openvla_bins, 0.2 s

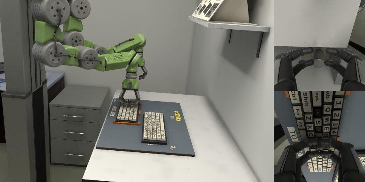R -41 80 1483, -7 99 15, 100 8 -3, 0, tips 18 -8 130, 18 6 131, -18 7 131, -18 -6 131. L -1 -82 1819, -7 93 36, -100 -8 2, 28, tips 18 22 130, 18 -22 131, -18 -22 131, -18 22 131. Base. Camera 575, 7 -95 -31

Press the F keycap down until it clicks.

128 128 128 128 128 128 0 128 129 128 128 127 127 128 127 128 128 130 128 128 128 128 128 128 128 58 128 128 128 128 128 128 128 128 128 128 128 128 128 128 128
